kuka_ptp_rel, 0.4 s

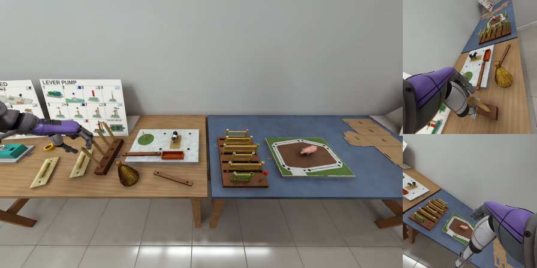R joints -4 83 91 121 102 -115 27, 274 -400 471, 0 0 -100, 100 0 0, 96, tips 15 -12 123, 21 106 124, 4 106 125, -13 107 122. L joints 116 80 -107 78 128 -58 -66, 473 446 164, -1 0 -100, -64 77 1, 25, tips 16 -26 124, 24 -66 125, 6 -66 125, -10 -40 66. Torso joints 460. Base. Head 0 45. Camera 155 0 550, 71 0 -70, 0 -100 0

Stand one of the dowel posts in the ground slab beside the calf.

L: PTP_REL {A1 -3.05, A2 -0.83, A3 -0.13, A4 -0.99, A5 1.73, A6 2.42, A7 -2.39}
L: GRIP(11.5)
L: SET_thumb({thumb_x -0.1, thumb_y -4.4, thumb_z 0.0})
L: SET_index({index_x 0.0, index_y 6.7, index_z 0.1})
L: SET_middle({middle_x 0.0, middle_y 6.2, middle_z 0.1})
